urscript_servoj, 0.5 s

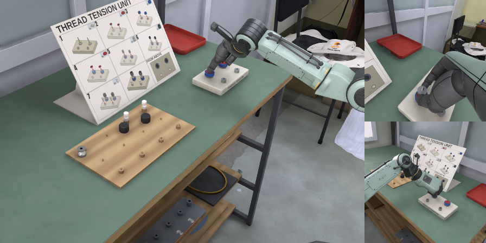R joints -10 7 99 -33 -74 89, 665 0 68, 46 17 -87, 35 -94 0, 6, tips 20 39 148, 21 73 150, 9 54 76, -13 51 68. Torso joints 761. Camera 4 1029 721, 48 -64 -59, -77 -63 6
servoj([-0.1674, 0.1279, 1.7332, -0.5722, -1.2891, 1.5548])
rq_move(243)
set_thumb([0.020, 0.039, 0.148])
set_index([0.021, 0.073, 0.150])
set_middle([0.009, 0.054, 0.076])
set_ring([-0.013, 0.051, 0.068])
set_torso([0.761])

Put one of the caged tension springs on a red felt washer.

rq_move(239)
set_thumb([0.020, 0.038, 0.148])
set_index([0.021, 0.074, 0.150])
set_ring([-0.013, 0.050, 0.068])
